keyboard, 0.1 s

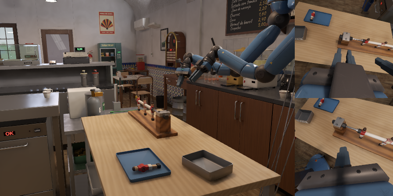R 200 219 1539, -37 77 -52, -81 0 58, 0. L 261 166 1390, -68 69 -25, -34 0 94, 19. Base. Camera 483, 0 19 98, 100 2 0

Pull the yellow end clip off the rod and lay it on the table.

B 15 -19 0.0
